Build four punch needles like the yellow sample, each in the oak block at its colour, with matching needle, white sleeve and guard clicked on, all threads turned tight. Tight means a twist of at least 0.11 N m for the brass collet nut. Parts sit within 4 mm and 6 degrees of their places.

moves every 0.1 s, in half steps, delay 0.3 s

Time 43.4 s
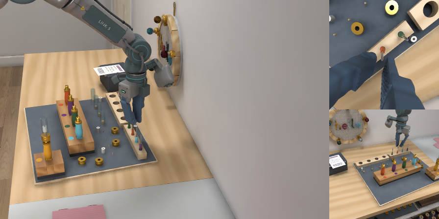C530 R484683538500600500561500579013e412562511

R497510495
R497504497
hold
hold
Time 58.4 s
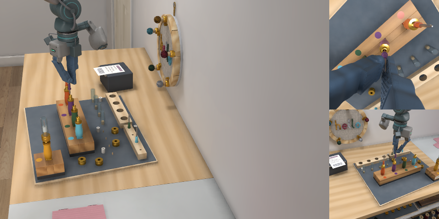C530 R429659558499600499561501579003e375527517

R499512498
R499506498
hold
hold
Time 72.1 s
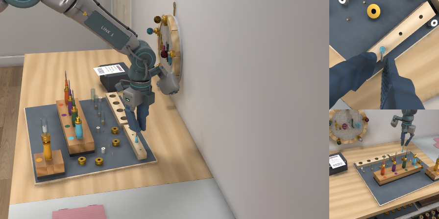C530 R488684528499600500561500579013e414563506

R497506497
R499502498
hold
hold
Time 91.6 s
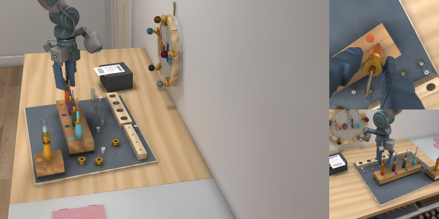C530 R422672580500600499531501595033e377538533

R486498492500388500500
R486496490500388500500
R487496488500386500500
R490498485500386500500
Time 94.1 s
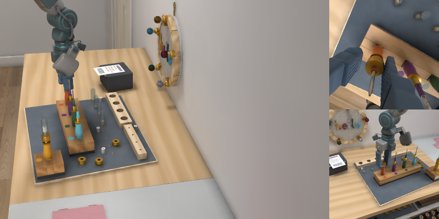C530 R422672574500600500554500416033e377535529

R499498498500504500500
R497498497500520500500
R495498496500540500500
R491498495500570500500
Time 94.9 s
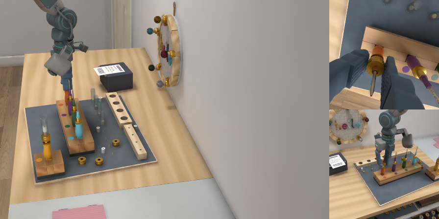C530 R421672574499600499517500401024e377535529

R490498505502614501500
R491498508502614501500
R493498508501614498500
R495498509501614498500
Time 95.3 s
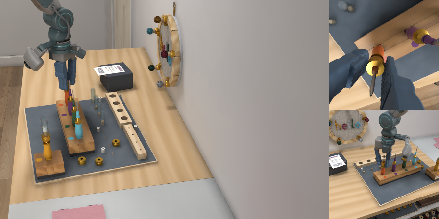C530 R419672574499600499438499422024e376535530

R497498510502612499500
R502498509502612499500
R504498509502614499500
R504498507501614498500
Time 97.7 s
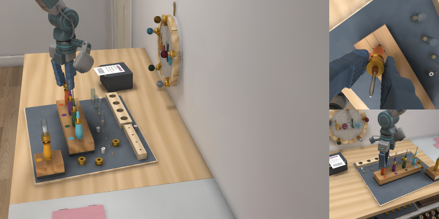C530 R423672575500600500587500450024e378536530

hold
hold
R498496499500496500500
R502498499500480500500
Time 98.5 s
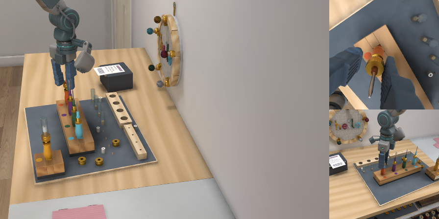C530 R424672575499600500590500456033e378537530

R494496513500388500500
R493498510500388500500
R489498509500386500500
R485498508502386501500
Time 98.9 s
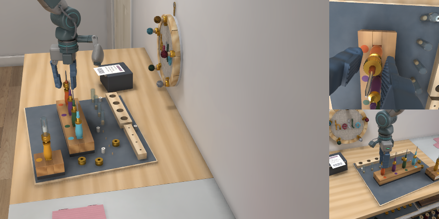C530 R424672578500600499598500520033e378537531

R484496506502388501500
R485496502500388500500
R484496499500386500500
R483498495500386500500
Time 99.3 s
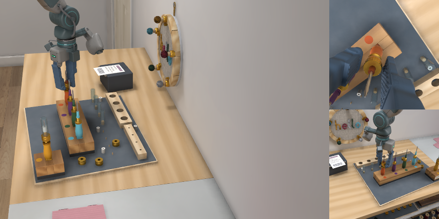C530 R422672580500600500540501591033e377538533

R484498491502388501500
R486496490502388501500
R489496486500386500500
R490498485500386500500
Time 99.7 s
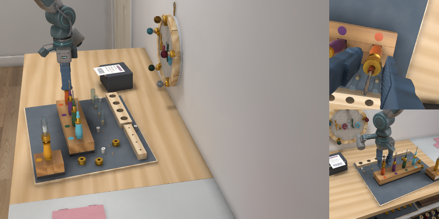C530 R419672580500600500458500591033e375536533

R492498483500388500500
R497498482500388500500
R501496484498388499500
R503496482498386499500
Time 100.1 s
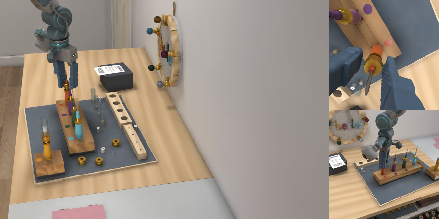C530 R417672578500600500404500528033e374535531

R504498485500386500500
R508498486500388500500
R510498488498388499500
R513496491498386499500
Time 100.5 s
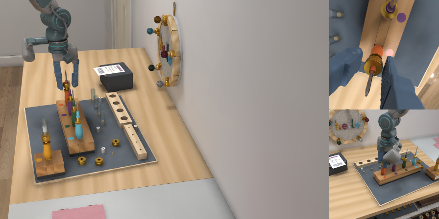C530 R417672575500600500410500456033e375534530

R512496495500386500500
R513498498500390500500
R512498501501398498500
R507498504501422498500
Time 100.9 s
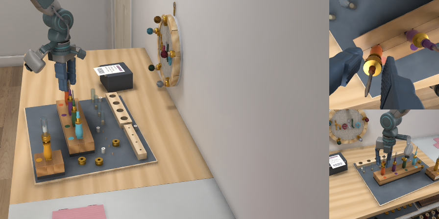C530 R420672573499600500484500401033e377535529

R501496504500450500500
R499496502500476500500
R498498499
hold
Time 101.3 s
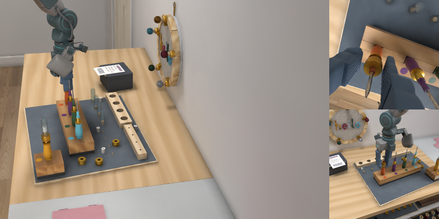C530 R422672574499600500548500412033e378536529

hold
R499496498500500500467
hold
hold
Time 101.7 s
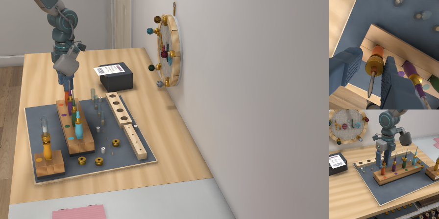C530 R422672574499600500554500416033e377536529

hold
R498498499500504500500
R496498499500518500500
R495498496501540498500
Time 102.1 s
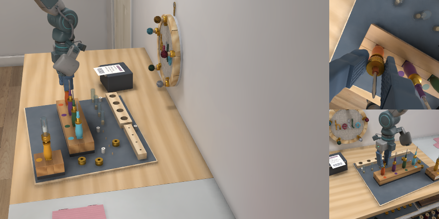C530 R422672574499600500554500416024e378536529

R491498495501572498500
R488498497500598500500
R486498498502608501500
R487498500502612501500
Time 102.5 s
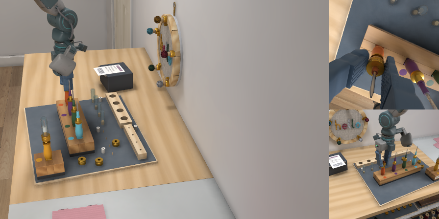C530 R422672574500600499541500409024e377536530

R489498503502614501500
R490498505502614501500
R490498507502612501500
R491498508502612501500
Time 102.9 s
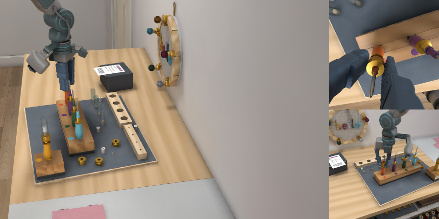C530 R420672574500600500465500406024e376535530

R495498509500614500500
R497498510500614500500
R499498510501614498500
R502498509502612499500
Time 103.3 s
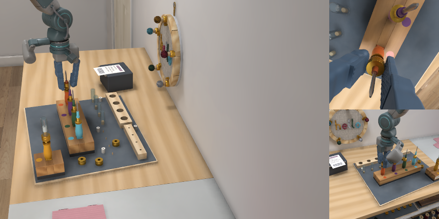C530 R418672576499600500403499474024e375535531

R504498507502612499500
R507496506501614498500
R507498504501614498500
R508498502501614498500
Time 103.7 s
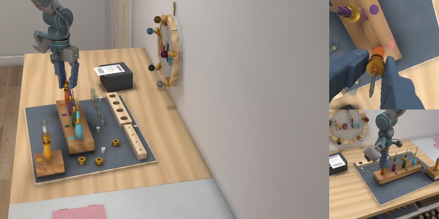C530 R418672578499600500417500555024e375536532

R509498498501612498500
R509498496500612500500
R510498495500614500500
R508498494500614500500
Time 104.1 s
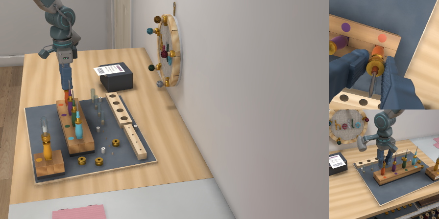C530 R420672580500600500487500599024e376537532

R507498492500612500500
R505498489498612499500
R503498488498614499500
R501498488500614500500
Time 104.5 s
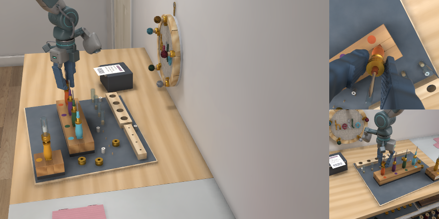C530 R423672579500600500566500575024e378537532

R500498487500610500500
R498498487500602500500
R496498491500578500500
R496498493500550500500
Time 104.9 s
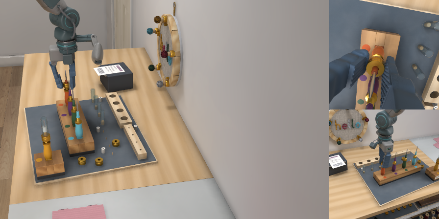C530 R424672577500600500600500501024e378537531

R497496497500524500500
R499496498500508500500
hold
hold
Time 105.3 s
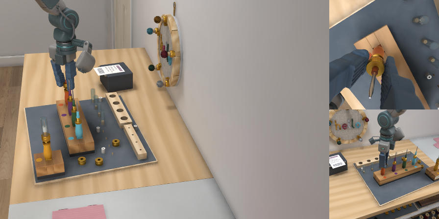C530 R423672575500600500588500452024e378536530

R499498498500500500510
R499498498500500500509
hold
hold
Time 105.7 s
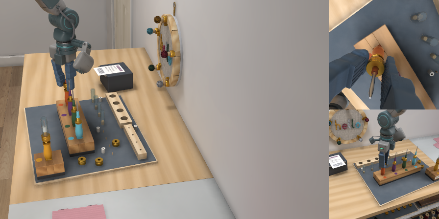C530 R423672575500600500587500451024e378536530

R500496500500490500500
R504496499500472500500
R506496502500444500500
R504498507500414500500
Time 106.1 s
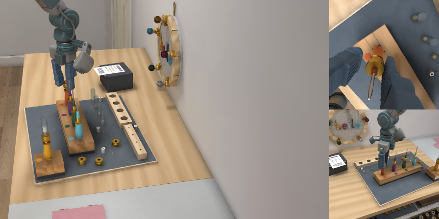C530 R423672575499600500588500453033e378537530

R499498512501396498500
R494498513501388498500
R492496512500386500500
R491496510500388500500
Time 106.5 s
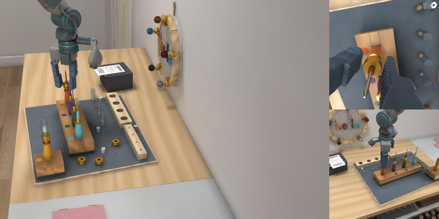C530 R425672577499600499600501499033e379537531

R490498507502388501500
R486498506502386501500
R484496504500386500500
R483496501500388500500
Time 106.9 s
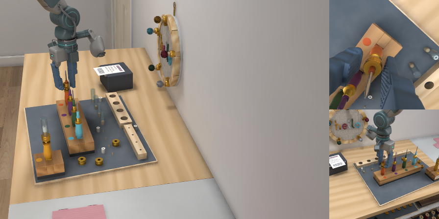C530 R423672580500600499559501581033e377538533

R482498497500388500500
R483498493500388500500
R486496490500386500500
R487496488500386500500
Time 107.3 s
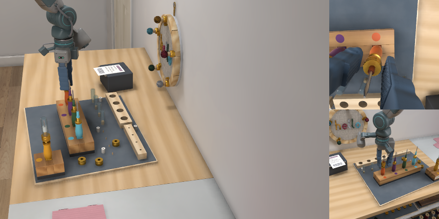C530 R420672581500600499478501598033e376537533

R489498486499388502500
R492498485499388502500
R495498482500386500500
R497496482500386500500
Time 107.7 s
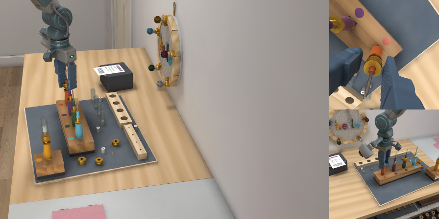C530 R417672579500600500412500548033e375536532

R501496484500388500500
R504498485500388500500
R506498485500386500500
R510496486498386499500
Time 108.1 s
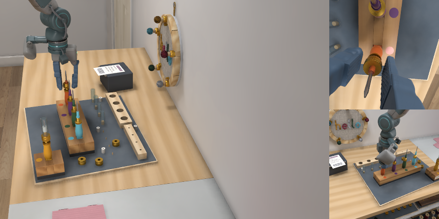C530 R417672575500600500406500466033e375534530

R512496489498388499500
R512498493500388500500
R514498496500388500500
R513496500500390500500
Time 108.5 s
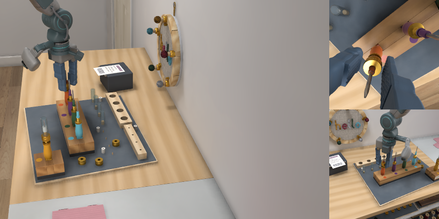C530 R419672573499600500463500407033e376534529

R510496503501408498500
R503498505501436498500
R499498504499464498500
R498498501500486500500
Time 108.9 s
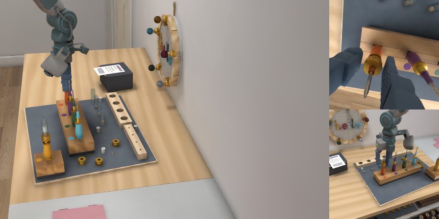C530 R422672573499600500540500408033e378535529

hold
hold
hold
R499496498501500498467
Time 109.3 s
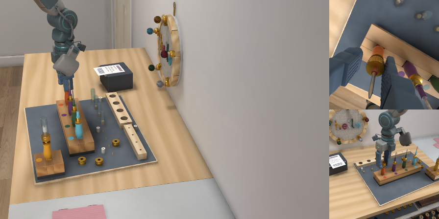C530 R422672574499600500554500416033e377536530

hold
hold
hold
hold
hold
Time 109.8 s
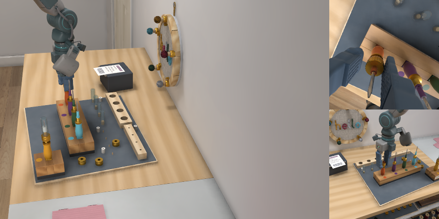C530 R422672574500600500554500416025e377536529

R497498497500510500500
R497498497500528500500
R493498496500556500500
R488498497500586500500
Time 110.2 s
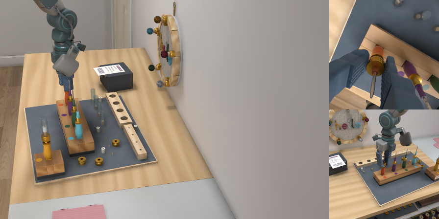C530 R422672574500600500554500416024e377536529

R486498498500604500500
R487498500502612501500
R489498503502614501500
R488498505502614501500
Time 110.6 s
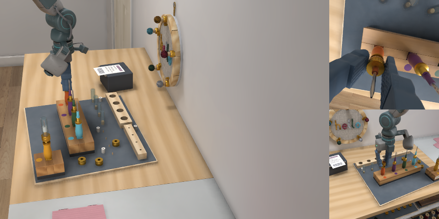C530 R421672573500600499507499400024e376535530

R490498505502612501500
R491498508502612501500
R495498509502614501500
R497498510501614498500
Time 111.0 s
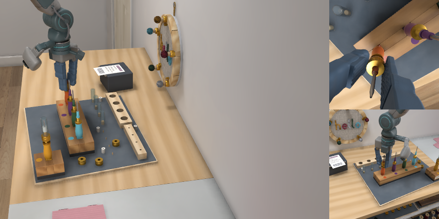C530 R418672575500600499430499429024e375535530

R499498510501614498500
R502498509502612499500
R504498507502612499500
R507498506501614498500
